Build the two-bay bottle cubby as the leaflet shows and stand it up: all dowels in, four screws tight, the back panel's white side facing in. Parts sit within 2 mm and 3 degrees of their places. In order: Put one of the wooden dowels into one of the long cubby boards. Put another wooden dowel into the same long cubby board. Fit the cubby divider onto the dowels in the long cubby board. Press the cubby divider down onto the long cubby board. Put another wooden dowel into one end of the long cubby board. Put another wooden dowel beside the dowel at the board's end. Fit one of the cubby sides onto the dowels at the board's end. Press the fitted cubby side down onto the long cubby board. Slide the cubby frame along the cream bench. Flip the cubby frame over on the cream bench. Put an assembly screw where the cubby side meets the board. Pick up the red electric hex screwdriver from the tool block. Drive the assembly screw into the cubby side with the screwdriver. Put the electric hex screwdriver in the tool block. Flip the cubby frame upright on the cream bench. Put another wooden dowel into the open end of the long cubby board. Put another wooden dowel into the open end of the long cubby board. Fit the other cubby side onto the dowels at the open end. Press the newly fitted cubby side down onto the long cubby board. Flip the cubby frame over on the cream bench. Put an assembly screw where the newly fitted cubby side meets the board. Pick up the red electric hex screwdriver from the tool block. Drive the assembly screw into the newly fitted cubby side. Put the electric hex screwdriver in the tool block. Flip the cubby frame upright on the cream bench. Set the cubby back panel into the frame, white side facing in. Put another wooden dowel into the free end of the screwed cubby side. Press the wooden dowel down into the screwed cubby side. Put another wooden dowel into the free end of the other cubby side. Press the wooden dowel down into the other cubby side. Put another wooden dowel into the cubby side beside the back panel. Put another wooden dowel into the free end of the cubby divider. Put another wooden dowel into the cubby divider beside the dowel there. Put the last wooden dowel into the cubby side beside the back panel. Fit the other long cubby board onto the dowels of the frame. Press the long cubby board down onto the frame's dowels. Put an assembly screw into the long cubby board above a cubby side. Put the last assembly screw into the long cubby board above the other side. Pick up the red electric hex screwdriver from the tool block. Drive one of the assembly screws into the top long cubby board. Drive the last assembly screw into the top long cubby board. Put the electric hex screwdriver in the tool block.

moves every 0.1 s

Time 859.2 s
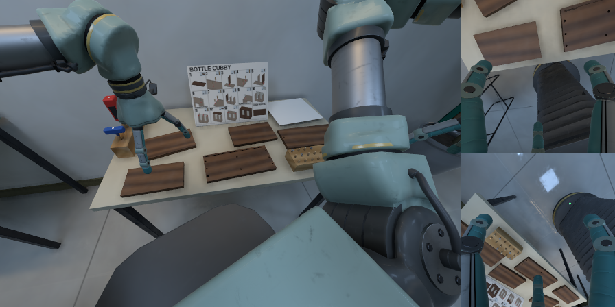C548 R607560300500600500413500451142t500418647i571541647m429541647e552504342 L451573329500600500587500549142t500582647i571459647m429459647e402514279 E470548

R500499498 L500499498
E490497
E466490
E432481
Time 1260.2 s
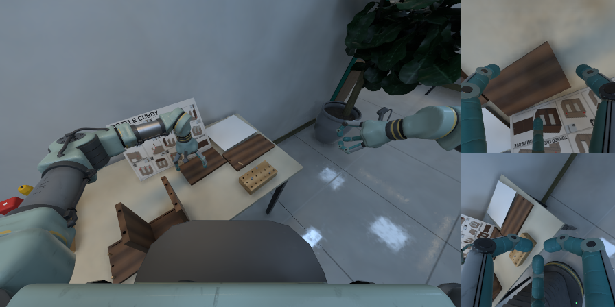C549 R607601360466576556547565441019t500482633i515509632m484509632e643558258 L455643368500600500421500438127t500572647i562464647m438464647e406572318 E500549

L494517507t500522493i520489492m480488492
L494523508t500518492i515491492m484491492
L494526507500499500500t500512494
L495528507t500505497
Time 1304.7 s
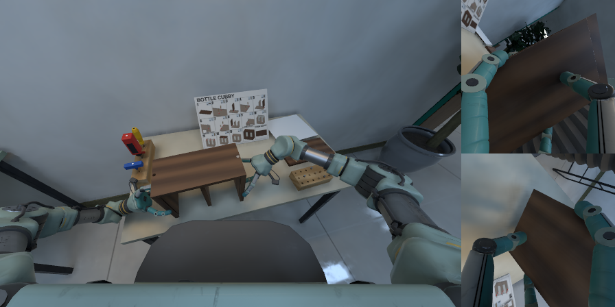C549 R514645343431570482432429482105t500472646i577517644m428519646e603590303 L437636325592468523469405493117t500546649i570487646m421476643e376593278 E500549

L502501497
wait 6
Rt500496502i444491502m551490501 L502499498i449506499m558515503
R501495500t500489502i453496503m543495502 L502498498t500508501i463498503m545507506
R502495500t500471501i471507504m525505502 L502497498t500528500i487483504m521493507
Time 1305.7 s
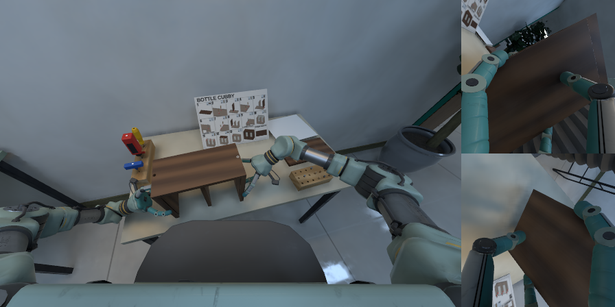C549 R514645343431570482432429482108t500468648i576517644m427519646e603590303 L437636325592468523469405493118t500547649i570487646m421476643e376593278 E500549

Rt500475499i473508502m524506501 L501495497t500527498i494481501m514491504
R503496500500502500500t500476498i477512502m519510501 L501493498t500531495i499478500m506488503
R503497499t500482498i479515503m516512502 L501491499t500516495i494489501m510498503
Rt500481500i484517506m510516504 L502492499t500519493i498489500m504494502
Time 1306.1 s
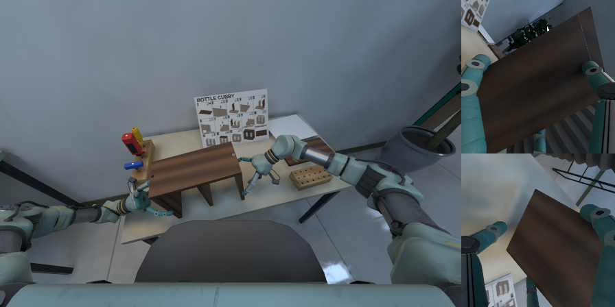C549 R514645344431570482432429483133t500437647i577527642m426528643e603590303 L437636325593472523472404493142t500582646i579462643m424461644e374590278 E500549

R503498499t500489500i477512506m517511504 L502493498i495492501m506494502
R502498499t500491500i481513507m514511505 L503493498t500512493i497490499m500491499
R502499498t500497499i481507506m516506505 L502493498t500499500i493493502m503495500
R502498498t500490498i486511505m510511504 L502493498t500500499i498493498m497494496
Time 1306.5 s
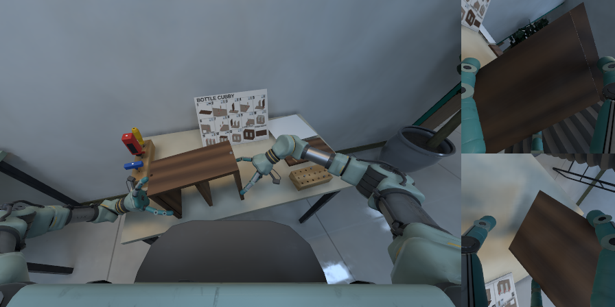C549 R515644344431570483432429483142t500423647i576539644m424540644e603590303 L436634325593473523474404494142t500595639i581450640m423452643e373588278 E500549

R502499498t500496500i480509506m516509505 L502493498t500496502i494497501m500498498
Rt500489496i488513502m509512501 L503493498t500505496i500496496m494495493
R500500498t500496498i485510503m513508503 L503493498t500502499i497498500m496500497
R499500498t500489493i493512498m505510498 L504493499t500509493i504496495m490499494
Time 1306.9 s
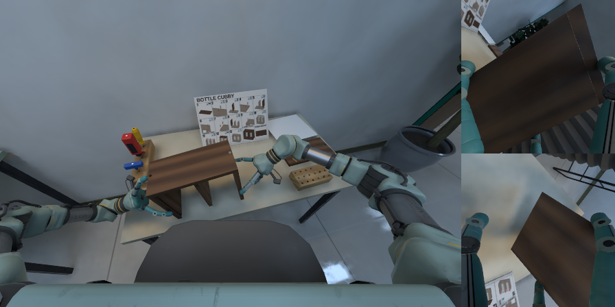C549 R516645344431570483432429483142t500413644i577547643m423549642e604590303 L437633325593473523473404494142t500596638i582445636m420448638e372587277 E500549

R499501498t500486490i501513493m498510493 L503493499t500507494i504498496m493501496
R499501497i502512491m497510491 Lt500505496i504499496
Ri504508492m497508492 Lt500500499i504504499
Ri504503494m497504494 Lt500499501i504505499
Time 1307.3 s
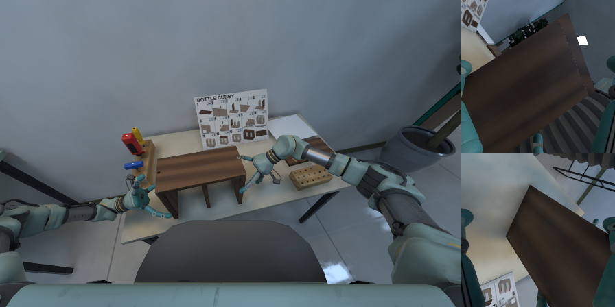C549 R515645344430570483432429484142t500399634i580559635m418558634e604590303 L437631325593473523473404494142t500602633i584445634m413449634e372586277 E500549

Ri504500496m498501497 L501498499t500499501i504504500
Ri506495499m494499497
Ri508496498m492499496
Ri508496498m492499496
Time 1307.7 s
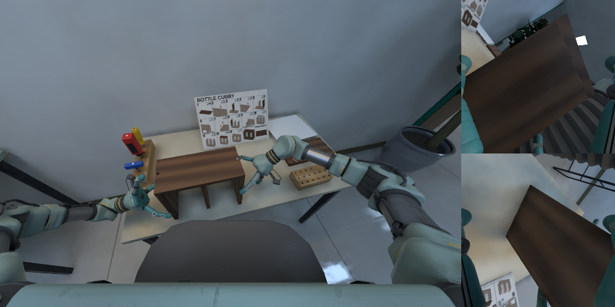C549 R515645344431570483432429484142t500399634i583555635m419556635e604590303 L437631325593472523473404494142t500601634i588449634m413449634e372586277 E500549

Ri505496499m492496498
Rm494496499 L501498499
R502499499i501498500
hold
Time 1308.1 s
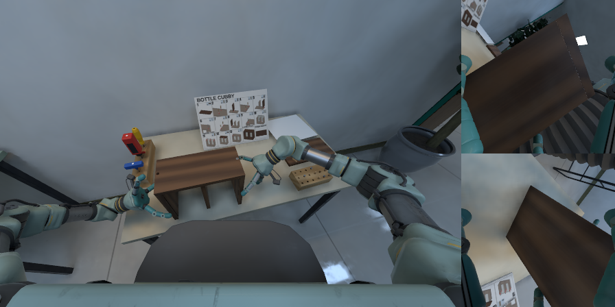C549 R515645344431570483432429484142t500399634i587551634m412551634e604590303 L437631325593472523473404494142t500601634i588449634m413449634e372586277 E500549

hold
R501499499
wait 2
R507492500 L491489496
R514485502 L480480493
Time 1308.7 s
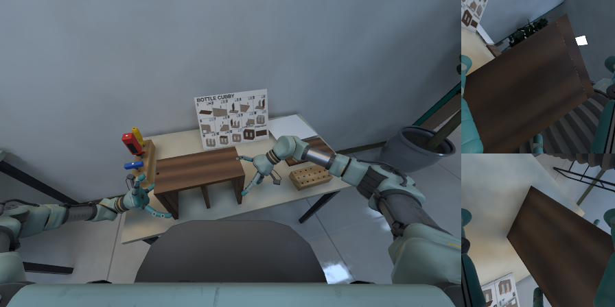C549 R516645344431570483432429484142t500399634i587550634m412551634e604590303 L437631325593472523473404494142t500601634i588449634m413449634e372586277 E500549

R520480503 L471471490501501501500
R520479503 L469467488503502501500
R515484502 L471465486505503501500
L474464484507504502500
